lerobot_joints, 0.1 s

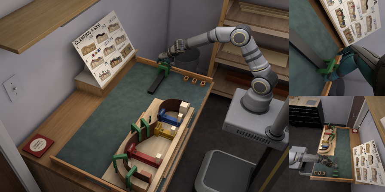R joints 15 35 17 89 -52 28 36, 615 -60 137, -2 -26 -97, 100 -8 0, 53, tips 13 -6 104, 13 84 105, 5 36 63. Torso joints 590. Base. Camera 158 1141 1105, 32 -65 -69, -90 -44 1
{"j1.pos": 15.0, "j2.pos": 34.7, "j3.pos": 17.2, "j4.pos": 89.0, "j5.pos": -51.7, "j6.pos": 28.3, "j7.pos": 35.6, "grip.pos": 66, "thumb_x.pos": 12.5, "thumb_y.pos": -5.6, "thumb_z.pos": 104.2, "index_x.pos": 12.9, "index_y.pos": 84.4, "index_z.pos": 105.4, "middle_x.pos": 5.2, "middle_y.pos": 36.3, "middle_z.pos": 62.8, "t1.pos": 590.4, "forward.pos": 0.0, "left.pos": 0.0, "turn_left.pos": 0.0}

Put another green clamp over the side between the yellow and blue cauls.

{"j1.pos": 20.8, "j2.pos": 39.2, "j3.pos": 20.5, "j4.pos": 84.2, "j5.pos": -49.1, "j6.pos": 26.2, "j7.pos": 25.3, "grip.pos": 66, "thumb_x.pos": 12.5, "thumb_y.pos": -5.5, "thumb_z.pos": 104.2, "index_x.pos": 13.0, "index_y.pos": 84.4, "index_z.pos": 105.4, "middle_x.pos": 5.2, "middle_y.pos": 37.1, "middle_z.pos": 63.1, "t1.pos": 590.4, "forward.pos": 0.0, "left.pos": -0.1, "turn_left.pos": 0.0}
